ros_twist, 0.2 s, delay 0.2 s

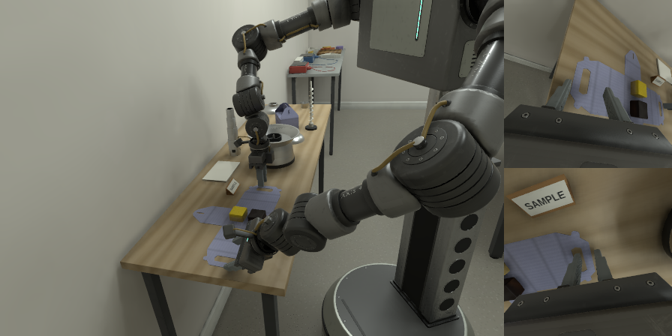R 445 -216 25, 0 0 -100, -53 -85 0, 24. L 611 124 33, 46 -60 -66, -50 -78 37, 60. Base. Camera 664 738 576, -17 -87 -45, -97 23 -9

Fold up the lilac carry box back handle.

right_twist: {linear: {x: -0.001, y: 0.005, z: -0.019}, angular: {x: 0.00, y: 0.00, z: 0.00}}
right_gripper: {position: 0.024}
left_twist: {linear: {x: 0.000, y: 0.000, z: 0.000}, angular: {x: 0.00, y: 0.00, z: 0.02}}
left_gripper: {position: 0.060}
cmd_vel: {linear: {x: 0.000, y: 0.000}, angular: {z: 0.00}}
